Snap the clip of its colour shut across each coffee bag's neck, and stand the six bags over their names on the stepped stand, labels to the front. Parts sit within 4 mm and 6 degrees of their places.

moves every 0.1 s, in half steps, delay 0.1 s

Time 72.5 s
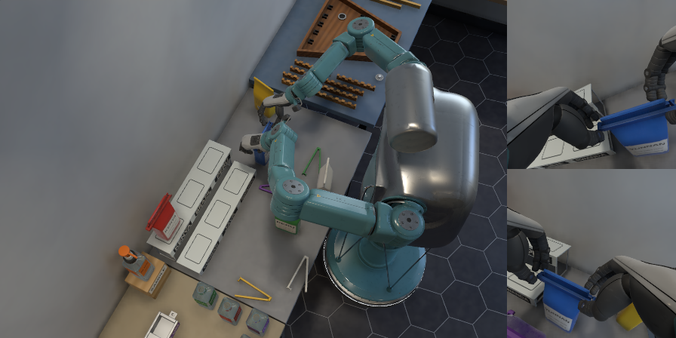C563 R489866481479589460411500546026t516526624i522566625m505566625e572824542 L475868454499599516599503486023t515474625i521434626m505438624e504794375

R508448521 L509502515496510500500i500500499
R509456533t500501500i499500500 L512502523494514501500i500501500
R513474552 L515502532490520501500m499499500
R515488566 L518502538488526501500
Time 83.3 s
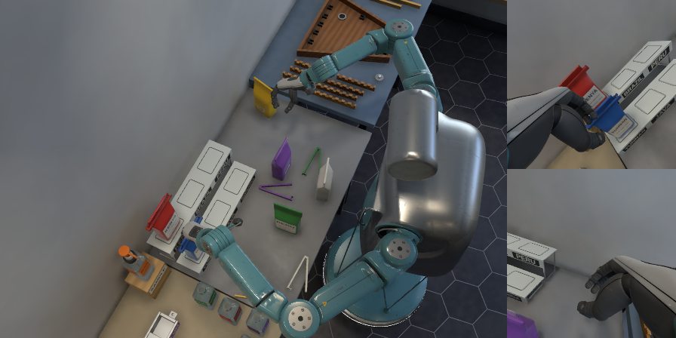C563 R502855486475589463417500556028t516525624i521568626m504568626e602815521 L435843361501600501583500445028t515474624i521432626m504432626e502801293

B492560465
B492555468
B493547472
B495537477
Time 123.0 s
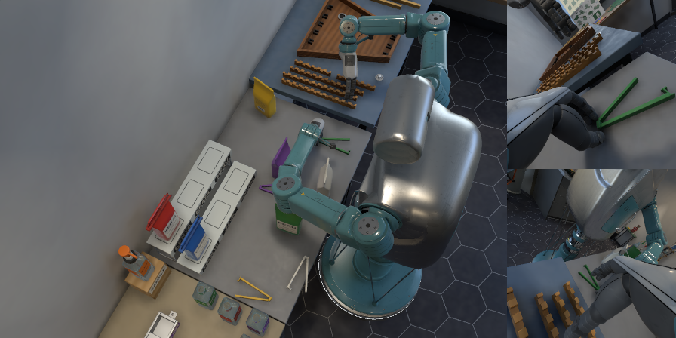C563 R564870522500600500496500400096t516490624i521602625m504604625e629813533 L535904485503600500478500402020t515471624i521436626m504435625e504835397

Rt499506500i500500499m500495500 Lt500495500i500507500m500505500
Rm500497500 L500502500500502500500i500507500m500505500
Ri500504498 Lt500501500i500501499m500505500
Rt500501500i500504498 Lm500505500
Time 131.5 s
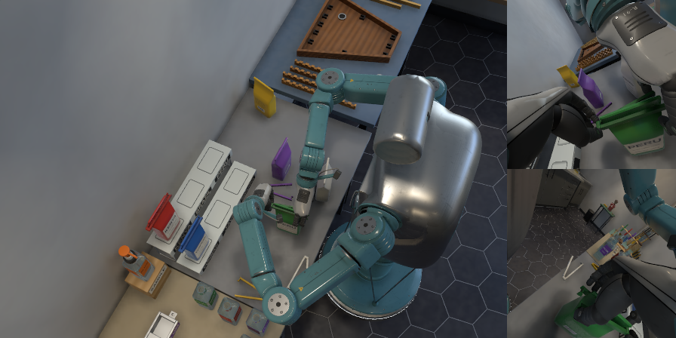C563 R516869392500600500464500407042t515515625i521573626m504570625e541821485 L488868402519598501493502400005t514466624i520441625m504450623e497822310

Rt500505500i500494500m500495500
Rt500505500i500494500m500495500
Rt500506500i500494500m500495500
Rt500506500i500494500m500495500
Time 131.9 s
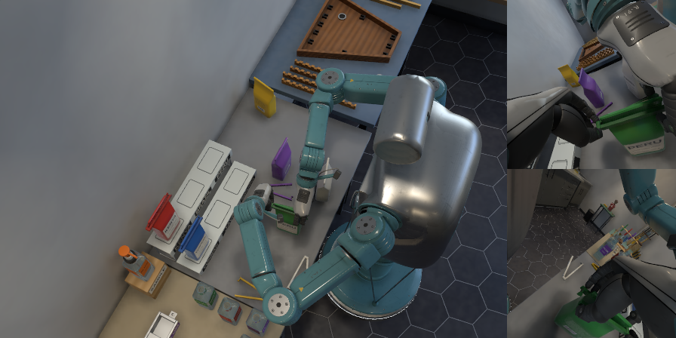C563 R516869392500600500464500407030t515520625i521566626m504564625e541821485 L488868402519598501494502400005t514466624i520441625m504450623e497822310

Rt500506500i500494500m500495500
Rt500506500i500494500m500495500
Rt500502500i500494500m500499500
Ri500493500m500501500
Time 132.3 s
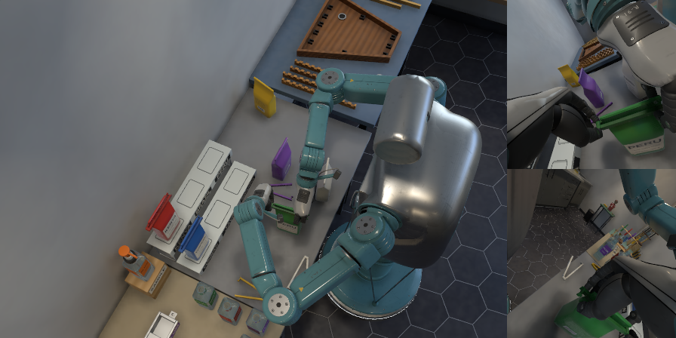C563 R516869392500600500464500407020t516525625i521560626m504560626e541821485 L488868402519598501494502400005t514466624i520441625m504450623e497822310

Rt500509498i500495498m500497499
R500500500500498500500t502524493i499488495m500492497
Rt504538485i498480490m501487495
R500500500500500500500t505541481i498475487m501487494
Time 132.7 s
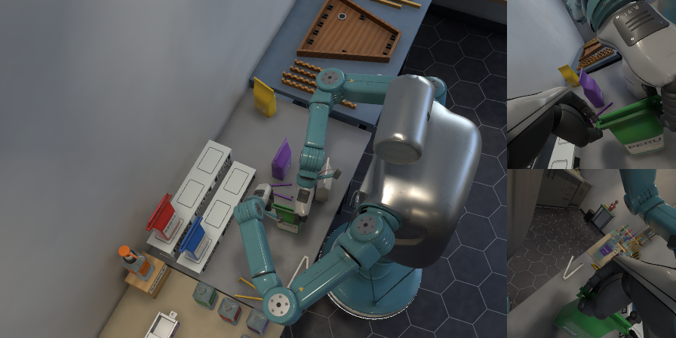C563 R516869392500600500465500406014t516529624i520558625m504558625e541821485 L488868402519598501494502400005t514466624i520441625m504450623e497822310

Rt504538482
Rt505536482i501474486m500486493
Rt504535483m500486493
Ri499474487 Lt502487496
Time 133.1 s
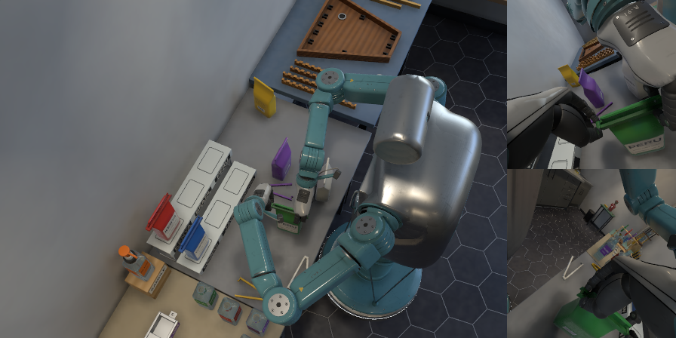C563 R516869392500600500464500407010t516532624i521556625m503557625e541821485 L488868402519598501494502400005t514466624i520441625m504450623e497822310

hold
hold
Rt502527490i500482492m501491496 L500500500500498500500t502491497i500510497
Rt501508498i500495498m500497499 Lt501497499i500503499
Rt500499500i499501500m500501500 Lt500501500i500499500m500499500
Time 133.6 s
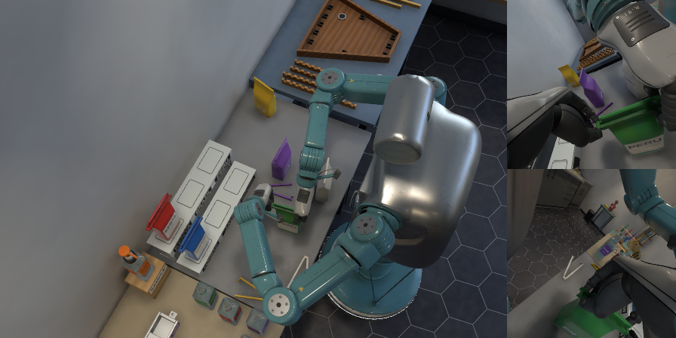C563 R516869392500600500464500407011t516530624i525555625m503557625e541821485 L488868402519598501495502400006t514466624i520441626m504450623e497822310

Ri495502500m500502500 Lt500501500i500498500m500498500
Rt500499500i499502500m500502500 Lt500502500i500498500m500497500
R498498500t500499500i500502500m500502500 Lt500503500i500498500m500497500
R500490500t500495500i500508500m500507500 Lt501506500i500494500m500491501
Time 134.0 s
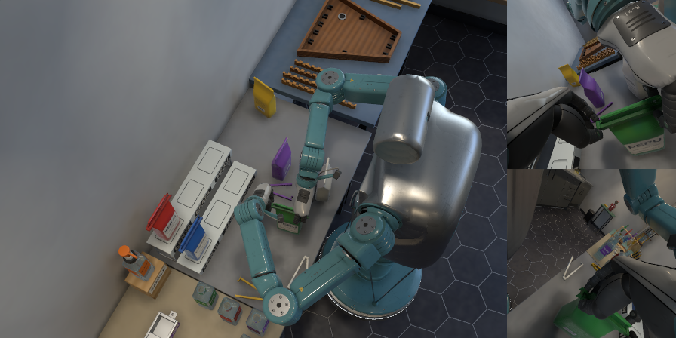C563 R516869392500600500464500407016t516529624i521559625m503559625e541821485 L488868402519598501495502400011t514468624i520438626m504448623e497822310

R500478500t500493500i500510500m500509500 L500500500500502500500m500487502
R500458500t500496500i500508500m501507500 L504500498i500497500m500488502
R502442504t499500500m501504500 L508500499500504502500t501501500
R509430515 L517500496499508506500i501500500m500497501
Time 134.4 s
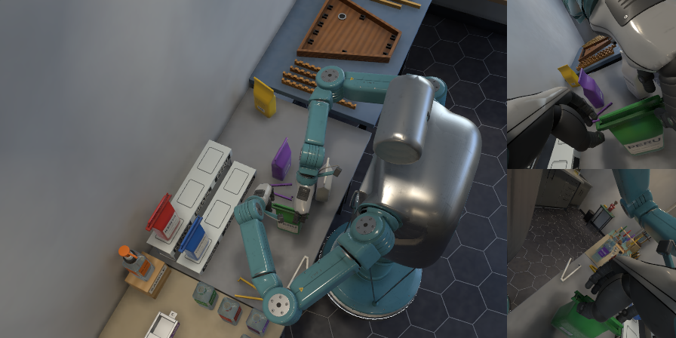C563 R516861392500600500464500407029t516524624i521568625m504568625e541817485 L489868402518598501493502400024t514473624i520433626m504435625e497822310

R515426532 L525502493499512508500
R525426551t500501500 L533502489499514510500m500499500
R532430562 L541502488501518512500
R532440562e527464555 L544502486501520514500
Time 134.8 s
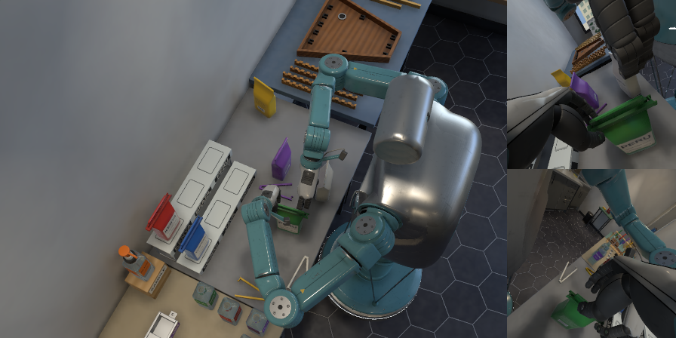C563 R520846402499600500464500407028t515525624i521568625m504568625e543810494 L495868400511599499483501402025t515473624i521433626m504434625e498821308

R527452551e525470547 L544504486501520514500
R516466536e519480532 L537504488501518512500
R510480521e512490521 L529502491503514508500
R505490511 L521500494501508506500
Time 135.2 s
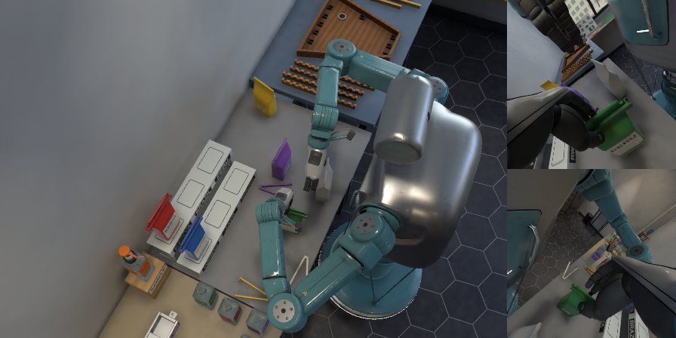C563 R524838410499600500464500407028t515525624i521568625m504568625e548805501 L503869398502600499471500404025t515473624i521433626m504433625e500821305

L513500495502506504500
hold
hold
L500500500
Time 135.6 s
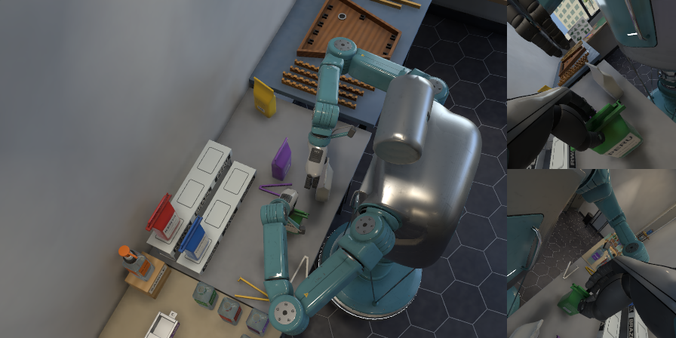C563 R525837410500600500464500407028t515525624i521568625m504568625e548805502 L504869397500600500468500405025t515473624i521433626m504433625e501820304

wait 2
Lt500495500i500506500m500505500
hold
Lt500495500i500507499
Lt500496500i500507499m500505500
Lt500496500i500506500m500505500
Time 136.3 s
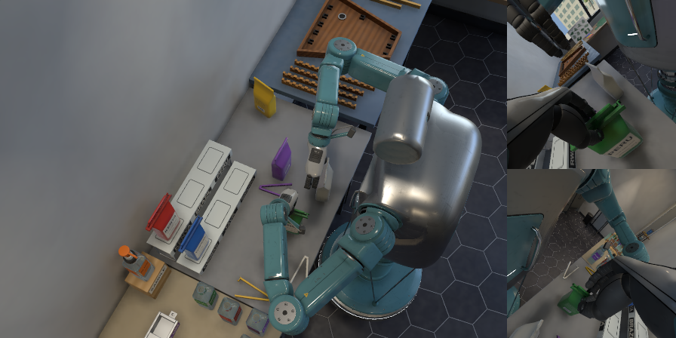C563 R525837410500600500464500407028t515525624i521568625m504568625e548805502 L504869397500600500468500405014t515468624i521440625m504439625e501820304

Lt500501500i499500500
Lt500496499i499502499m500500499
Lt501488496i499506497m500502498
Lt502481494i500511496m500504498
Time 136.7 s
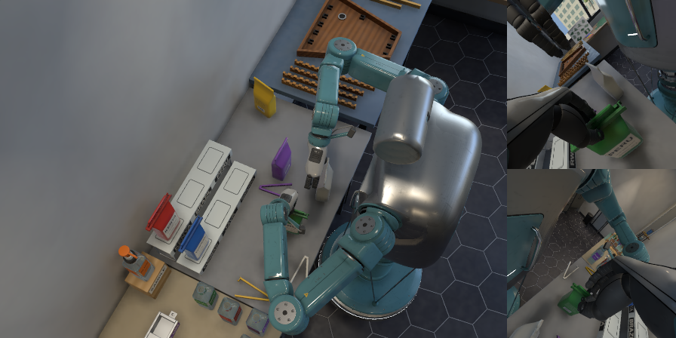C563 R525837410500600500464500407028t515525624i521568625m504568625e548805502 L504869397500600500468500405014t515469625i521441625m504440625e501820304

Lt502481494i500512496m500505498
L500498500m500506498
L500494500
L500488500
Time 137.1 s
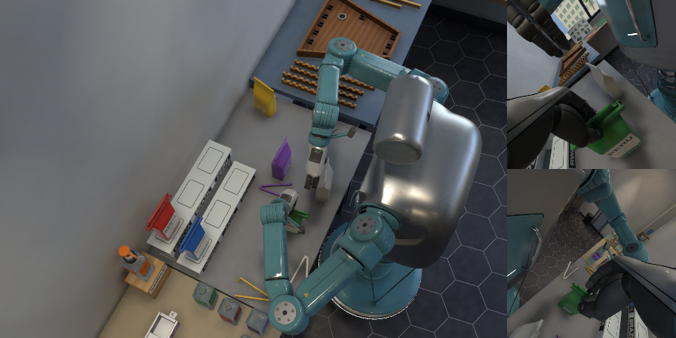C563 R525837410500600500464500407028t515525624i521568625m504568625e548805502 L504869397500600500468500405011t515466624i522441626m504440625e501820304

L500484500
L500478500
L498470502
L493456505500496500500
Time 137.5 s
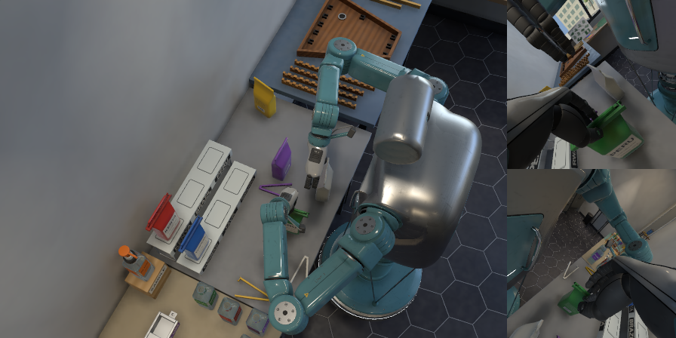C563 R525837410500600500464500407028t515525624i521568625m504568625e548805502 L504865397500600500468500405011t515467624i522441626m504440625e500819304

L487442513500490500500
L474434519498484500500
L459430530500476500500e475480528
L450428537500470500500e470478537
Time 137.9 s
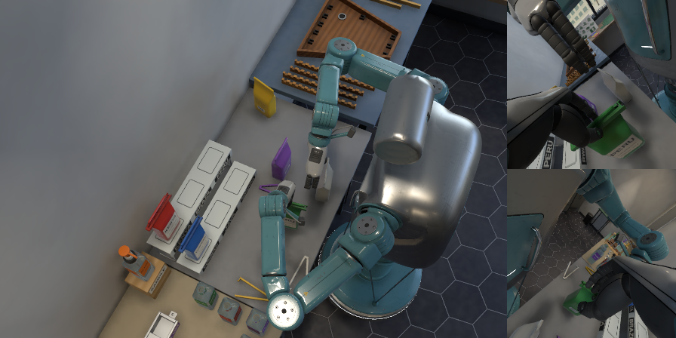C563 R525837410500600500464500407028t515525624i521568625m504568625e548805502 L499852401500600499479499402011t515467624i522441626m504440625e497816308

L445424543500466500500e467476543
L443424544500466500500
L439424546500464500500
L437428546500462502500
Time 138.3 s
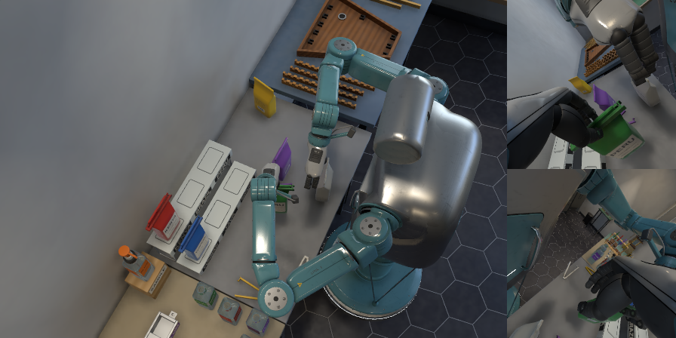C563 R525837410500600500464500407028t515525624i521568625m504568625e548805502 L489838409501600499500499400011t515467624i522441626m504440625e490811318

L437432546500462502500
L439436546500462502500
L437442548500462500500
L437450548502462502500
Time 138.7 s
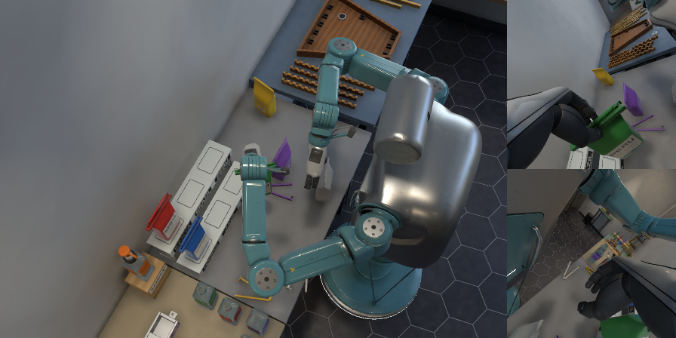C563 R525837410500600500464500407028t515525624i521568625m504568625e548805502 L476824418501600499527499404011t515467624i522441626m504440625e484804331

L437456548502462502500
L437464546500462502500
L437474546500462502500e494466558
L437488546500462502500
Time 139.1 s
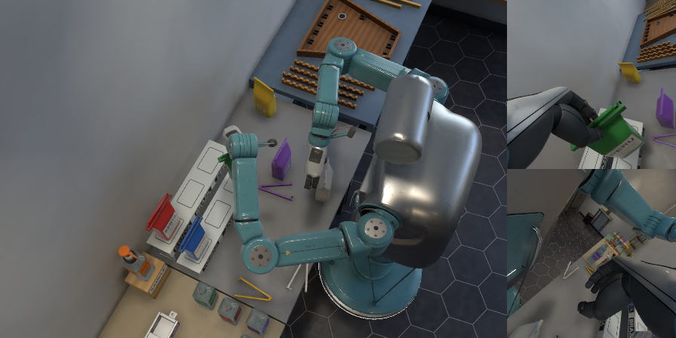C563 R525837410500600500464500407028t515525624i521568625m504568625e548805502 L463816428501600499552499415011t515467624i522441626m504440625e482798344

L437500548500462502500
L437512548500462502500
L437516546502462502500
L441518542502464502500
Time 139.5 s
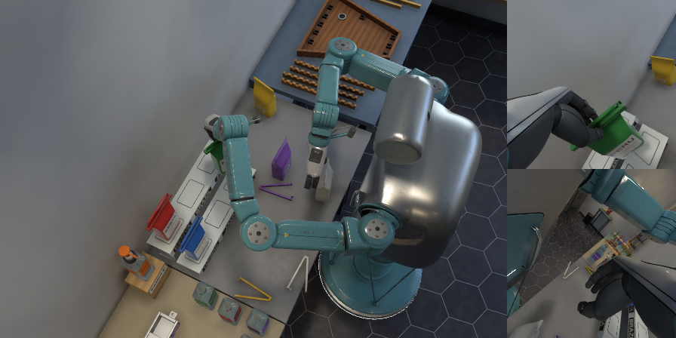C563 R525837410500600500464500407028t515525624i521568625m504568625e548805502 L448817439501600499576499435011t515467624i522441626m504440625e482795357

L446520539500468502500
L454522533500472502500
L461526528500476502500t501483494i498513495m501506497
L472532521500482502500
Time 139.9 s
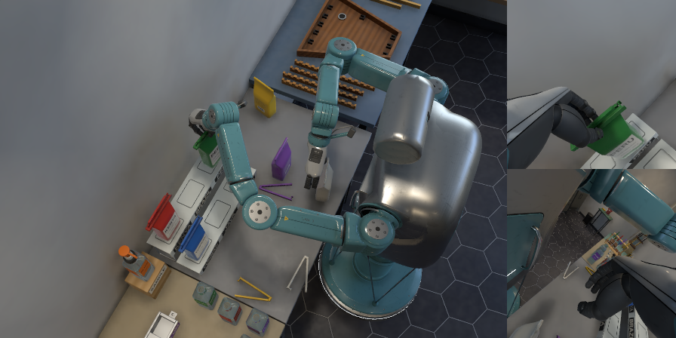C563 R525837410500600500464500407028t515525624i521568625m504568625e548805502 L439820446501600499587499450011t515467624i522441626m504440625e484795369

L480536514500490502500
L489534507500494500500
L496526502
L500514502
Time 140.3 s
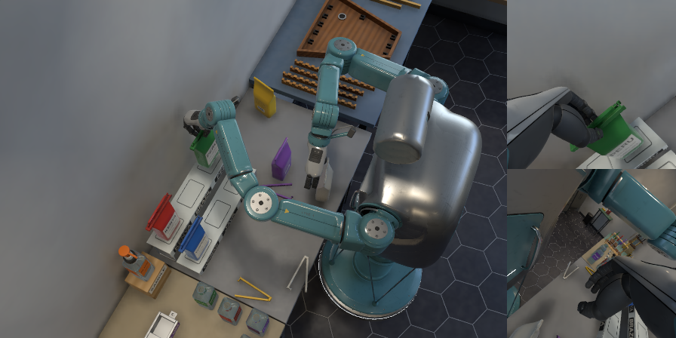C563 R525837410500600500464500407028t515525624i521568625m504568625e548805502 L435827448501600499590499457011t515467624i520441625m504440625e485798373

L502504500
hold
hold
hold
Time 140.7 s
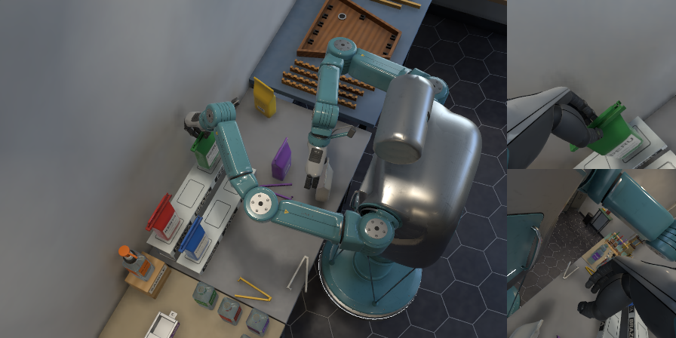C563 R525837410500600500464500407028t515525624i521568625m504568625e548805502 L436828448501600499590499457011t515467624i520441625m504440625e484798372

hold
L500504500502502500500
L500510500
L498516500502502500500
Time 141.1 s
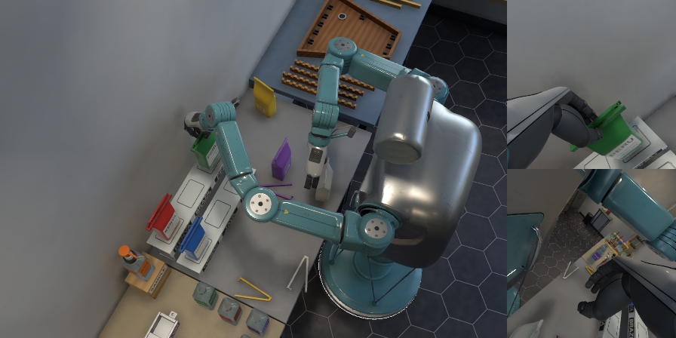C563 R525837410500600500464500407028t515525624i521568625m504568625e548805502 L435829448500600500590500456011t515467624i520441625m504440625e484799372

L500518500
L500518500
L500514500
L500510500e498498498
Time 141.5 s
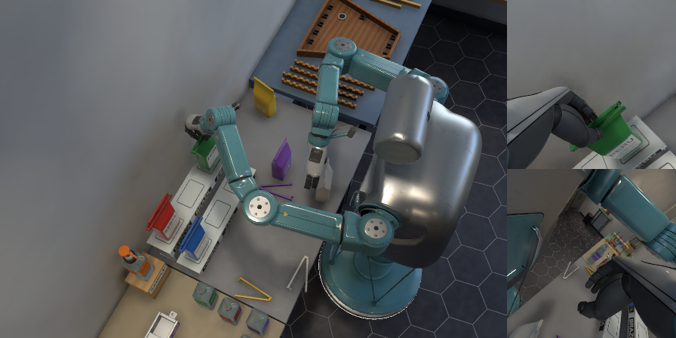C563 R525837410500600500464500407028t515525624i521568625m504568625e548805502 L435833448500600501590500456011t515467624i520441625m504440625e484802371

L502508500
hold
L500502500
hold
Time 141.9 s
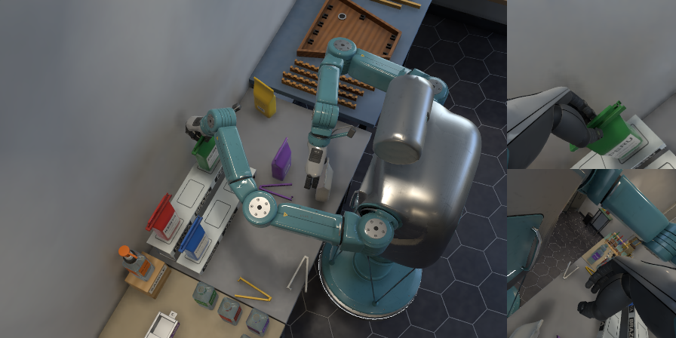C563 R525837410500600500464500407028t515525624i521568625m504568625e548805502 L435834448500600501590500456011t515467624i520441625m504440625e484801370

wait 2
Lt500491498i500506498m500503499
Lt500499500i500501500m500501500
Lt500501500i500499500m500499500
Lt500501500i500498500m500498500
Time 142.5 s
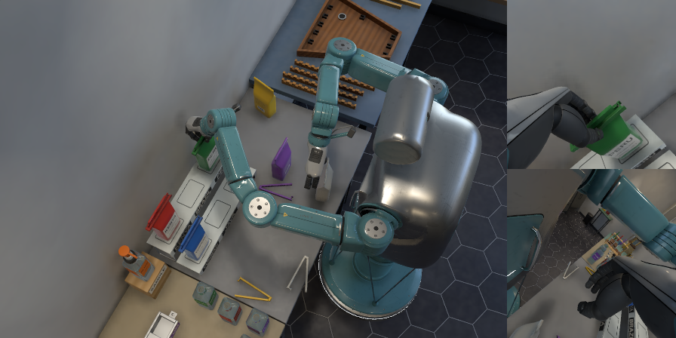C563 R525837410500600500464500407028t515525624i521568625m504568625e548805502 L435834448500600501590500456013t515468625i520440626m504440625e484801370

Lt500502500i500498500m500497500
Lt500502500i500497500m500497500
L500492500t500506500i500493500m500494500
L500482500
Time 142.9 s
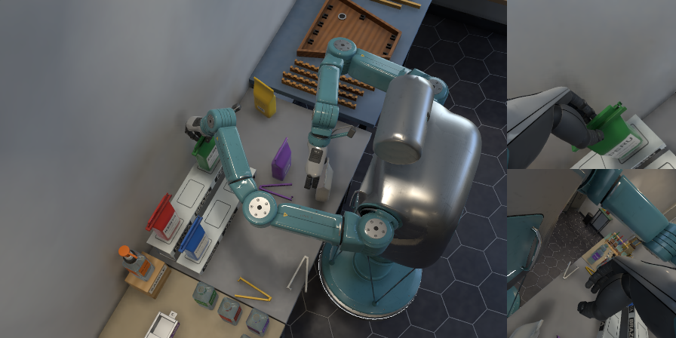C563 R525837410500600500464500407028t515525624i521568625m504568625e548805502 L435833448500600501590500456022t514472625i520435626m504435625e484801370

L500464500m500496500
L502452498
L509448495t501500500i501499500
L519454490
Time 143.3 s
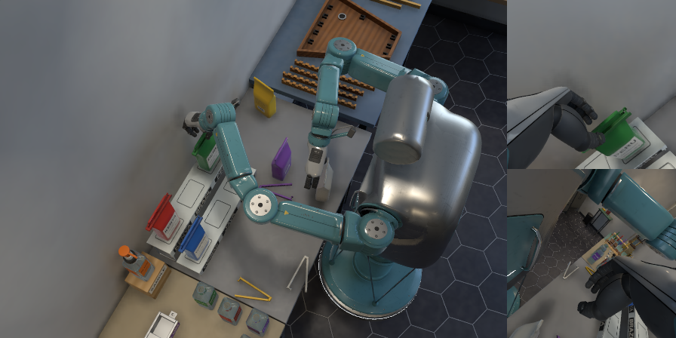C563 R525837410500600500464500407028t515525624i521568625m504568625e548805502 L437824448500600501590500456028t515475625i521432626m504432625e484797371

L534470481
L549484475
L555494472500500498500
L553498473e494498459
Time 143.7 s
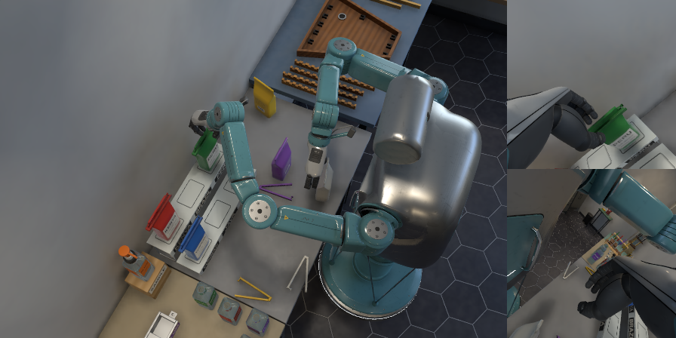C563 R525837410500600500464500407028t515525624i521568625m504568625e548805502 L445821443500600501590500456028t515475625i521431626m504432625e483796364

L540500480
L525500489
L511502495
hold
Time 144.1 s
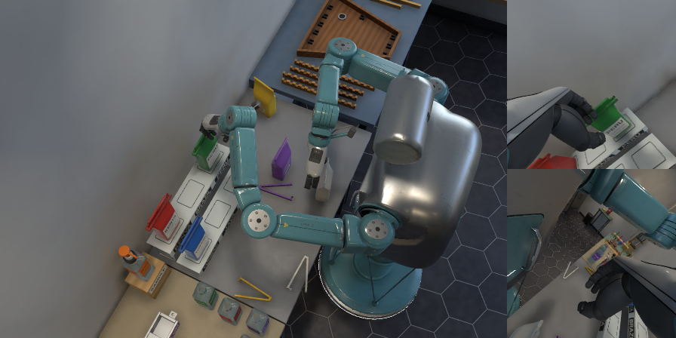C563 R525837410500600500464500407028t515525624i521568625m504568625e548805502 L451821440501600501590500456028t515475625i521431626m504432625e482796360

hold
hold
B500500505
B500500518
B500500536
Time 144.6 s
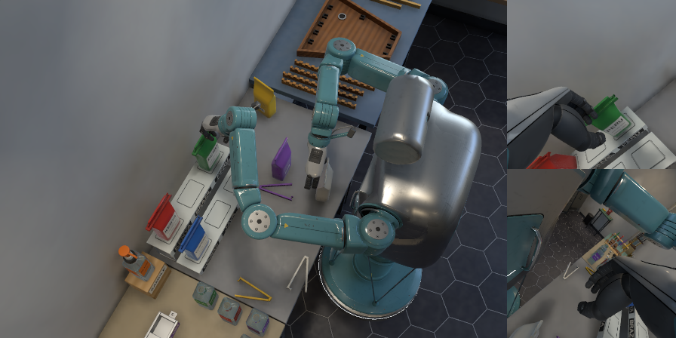C563 R524837409500600500466500406028t515525624i521568625m504568625e546805501 L450821437501600501591499458028t515475625i521431626m504432625e483796357

B500499551
B500499559
B500499559
R500500500 B500499552
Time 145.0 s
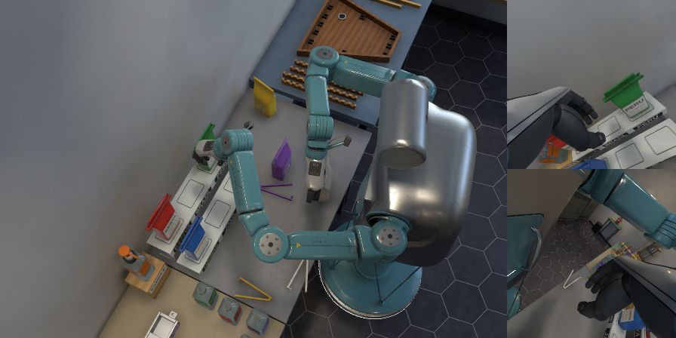C563 R524837397500600500483500402028t515525624i521568625m504568625e530805491 L446821412501600501596500473028t515475625i521431626m504432625e492796339

B500499539
B500500521
hold
hold
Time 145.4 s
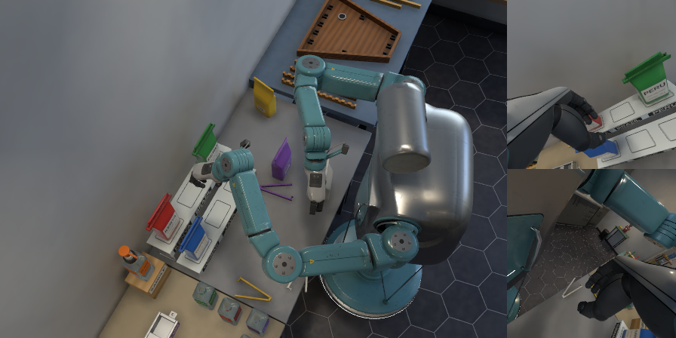C563 R524837391500600500490500400028t515525624i521568625m504568625e523805485 L446821401501600501598500481028t515475625i521431626m504432625e497796331

hold
hold
hold
R497500508t500503500i500497500m500497500
R494502519500502500500t500505499i500497499m500499500
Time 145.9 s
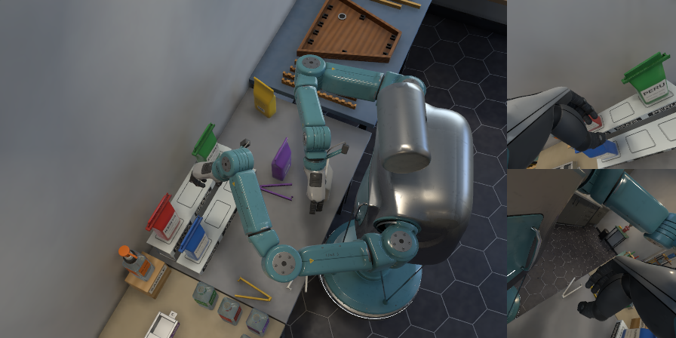C563 R524838392499600500490500401026t515527624i521567625m504567625e523805486 L445821401501600501598499481028t515475625i521431626m504432625e497796332

R488504539500506500500t501517495i500489497m500495498
R482506556500510500500t500501500i500499500m500500501
R478508578500512500500t501511497i500493498m500496499
R472510594500512500500t500493503i500504502m500500501
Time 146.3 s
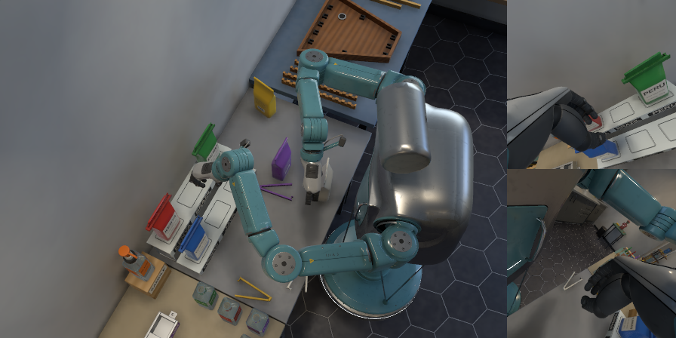C563 R521839403499600500484500401015t515534623i521562624m504565625e528807497 L445821401501600501598499481028t515475625i521431626m504432625e497796332

R469512603500514500500t500502500i500498500m500498500
R467512607500516500500t499493502i500504502m500500501
R467512607500516498500
R467512607502514498500
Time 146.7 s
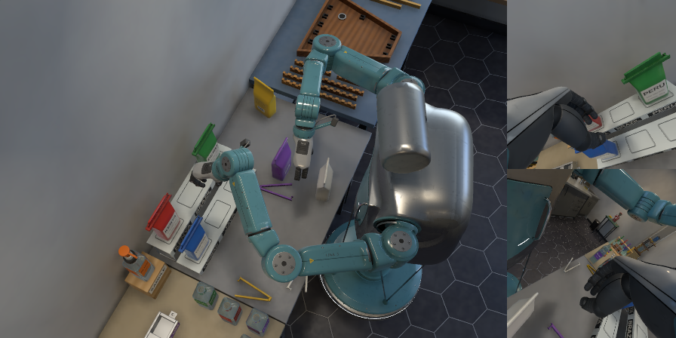C563 R514841424500600499473499404017t515532624i521563625m504564625e541811514 L446821401501600501598499481028t515475625i521431626m504432625e497796332

R467512607502514500500e570502562
R467512607502516500500e571498556
R469512607500516500500
R467512607500516500500
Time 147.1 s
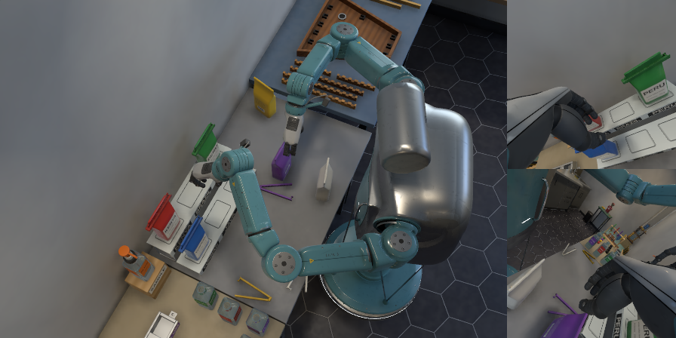C563 R508844447500600500463500407019t515530624i521564626m504564625e556812526 L445821401501600501598499481028t515475625i521431626m504432625e497796332

R467512607502516500500
R467512607502514500500
R467512607500514500500
R467512607500516500500
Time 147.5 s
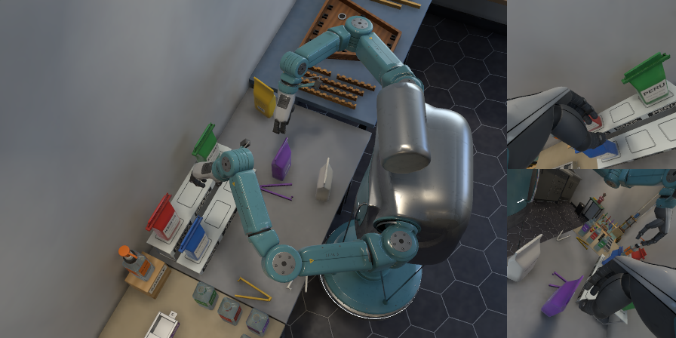C563 R501846469500600500454499411019t515530624i521564626m504564625e567812532 L445821401501600501598499481028t515475625i521431626m504432625e497796332

R467512607502516500500
R467512607502516500500e523494508
R467512607500516500500e516492506
R469512607500516500500
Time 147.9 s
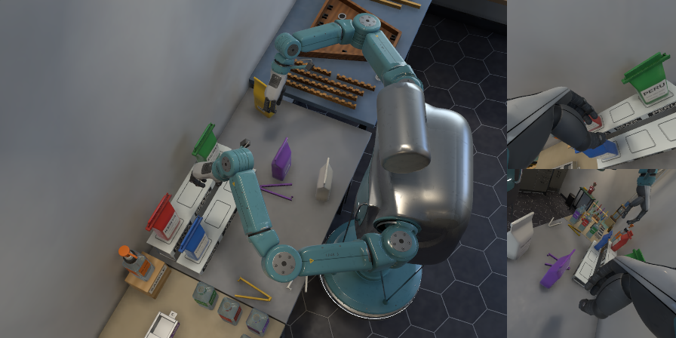C563 R494849491500600499444499417019t515530624i521564626m504564625e572812533 L445821401501600501598500481028t515475625i521431626m504432625e497796332

R469512607502516500500
R467512605502514500500
R470512595502514500500
R473514584502512500500
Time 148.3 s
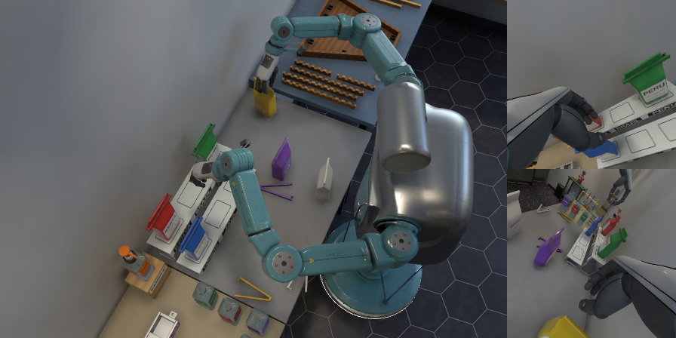C563 R487851513500600499435500424019t515530624i521564626m504564625e571812533 L445821401501600501598499481028t515475625i521431626m504432625e497796332

R482522560502510500500
R488532539
R494532519
R497524508500502500500
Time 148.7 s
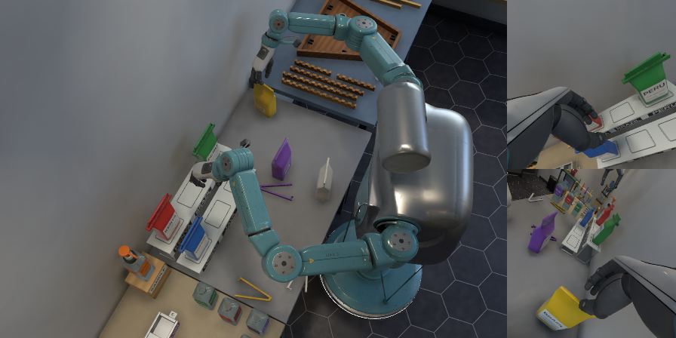C563 R485857522500600500432500427019t515530624i521564626m504564625e568814532 L445821401501600501598499481028t515475625i521431626m504432625e497796332

R500514500
hold
R500500500
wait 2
R498506500
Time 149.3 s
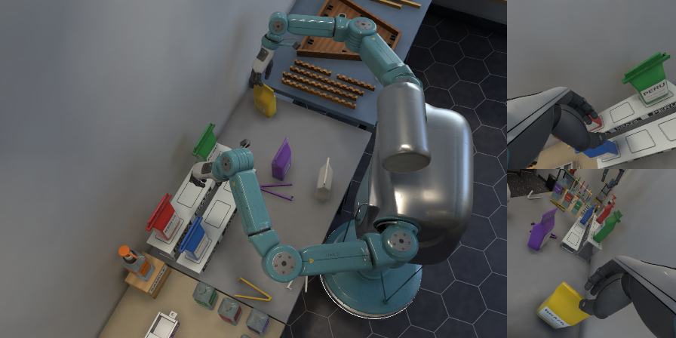C563 R485858523500600500431500427019t515530624i521564626m504564625e568815532 L445821401501600501598499481028t515475625i521431626m504432625e497796332

R498512500
R500522500
R500526500
R500526500
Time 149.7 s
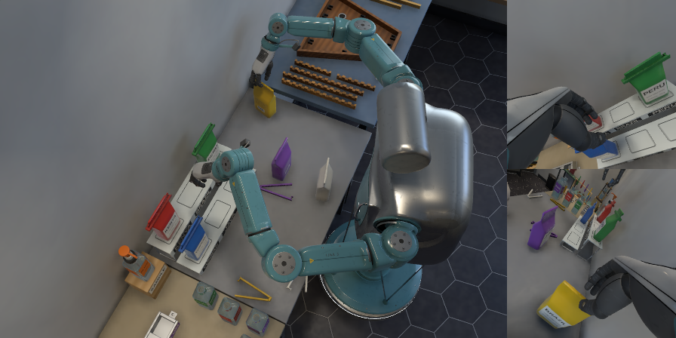C563 R484861523500600500431500427019t515530624i521564626m504564625e568816532 L445821401501600501598499481028t515475625i521431626m504432625e497796332

R500518500
R500508500
hold
hold
